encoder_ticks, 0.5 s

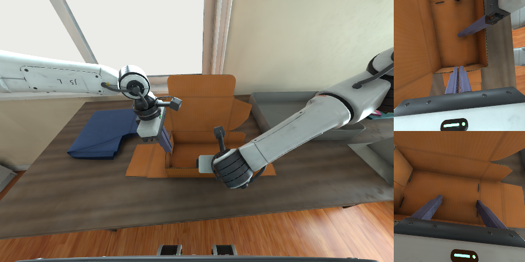R joints 102 18 -122 129 -131 75 -58, 414 -71 819, 55 0 -84, 0 -100 0, 108. L joints 110 34 -115 106 -74 66 -24, 437 107 878, 1 -14 -99, -100 -1 -1, 5. Torso joints 308. Base. Head 0 47. Camera 146 0 1277, 69 0 -73, 0 -100 0
3212,2254,654,3516,558,2906,1391,108,3299,2436,743,3254,1204,2794,1775,5,308,0,0,2048,2047,2582

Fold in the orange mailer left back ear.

3331,2463,664,3574,675,2788,1195,64,3287,2433,736,3251,1197,2786,1774,9,309,0,0,2048,2046,2581
